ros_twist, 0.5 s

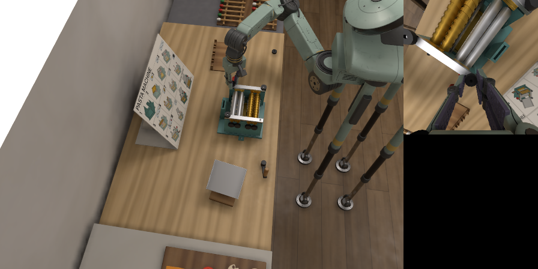R 620 54 146, 0 0 -100, 81 59 0, 23. Base. Camera 561 1107 1387, 10 -52 -85, -99 -16 -2

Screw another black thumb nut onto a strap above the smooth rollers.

twist: {linear: {x: -0.001, y: 0.001, z: 0.000}, angular: {x: 0.00, y: 0.00, z: -2.23}}
gripper: {position: 0.000}
cmd_vel: {linear: {x: 0.000, y: 0.000}, angular: {z: 0.000}}
